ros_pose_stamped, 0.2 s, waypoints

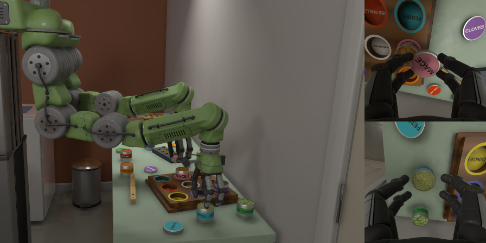R 549 -353 72, -1 0 -100, -18 98 0, 58, tips 18 -37 147, 18 37 147, -18 37 146, -18 -37 147. L 534 -22 97, -1 1 -100, -26 96 1, 43, tips 18 29 146, 18 -29 147, -18 -30 146, -18 30 146. Base. Camera 244 -1271 515, 23 95 -21, 97 -22 4
right_pose: {position: {x: 0.5493, y: -0.3535, z: 0.0719}, orientation: {x: 0.091, y: -0.996, z: -0.002, w: 0.003}}
right_gripper: {position: 0.0578}
right_thumb: {thumb_x: 0.0182, thumb_y: -0.0371, thumb_z: 0.1466}
right_index: {index_x: 0.0184, index_y: 0.0367, index_z: 0.1467}
right_middle: {middle_x: -0.0184, middle_y: 0.0366, middle_z: 0.1464}
right_ring: {ring_x: -0.0184, ring_y: -0.0366, ring_z: 0.1466}
left_pose: {position: {x: 0.5341, y: -0.0221, z: 0.0971}, orientation: {x: 0.133, y: -0.991, z: -0.004, w: 0.003}}
left_gripper: {position: 0.0426}
left_thumb: {thumb_x: 0.0184, thumb_y: 0.0293, thumb_z: 0.1462}
left_index: {index_x: 0.0184, index_y: -0.0293, index_z: 0.1468}
left_middle: {middle_x: -0.0184, middle_y: -0.0299, middle_z: 0.1465}
left_ring: {ring_x: -0.0184, ring_y: 0.0304, ring_z: 0.1461}
base: {forward: 0.0000, left: 0.0000, turn_left: 0.000}

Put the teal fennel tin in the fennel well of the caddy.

right_pose: {position: {x: 0.5495, y: -0.3534, z: 0.0717}, orientation: {x: 0.091, y: -0.996, z: -0.002, w: 0.004}}
right_gripper: {position: 0.0582}
right_thumb: {thumb_x: 0.0181, thumb_y: -0.0373, thumb_z: 0.1466}
right_index: {index_x: 0.0184, index_y: 0.0370, index_z: 0.1468}
right_middle: {middle_x: -0.0184, middle_y: 0.0369, middle_z: 0.1465}
right_ring: {ring_x: -0.0184, ring_y: -0.0376, ring_z: 0.1467}
left_pose: {position: {x: 0.5396, y: -0.0591, z: 0.0939}, orientation: {x: 0.093, y: -0.996, z: 0.000, w: -0.001}}
left_gripper: {position: 0.0276}
left_thumb: {thumb_x: 0.0185, thumb_y: 0.0209, thumb_z: 0.1444}
left_index: {index_x: 0.0194, index_y: -0.0171, index_z: 0.1442}
left_middle: {middle_x: -0.0174, middle_y: -0.0166, middle_z: 0.1432}
left_ring: {ring_x: -0.0174, ring_y: 0.0177, ring_z: 0.1432}
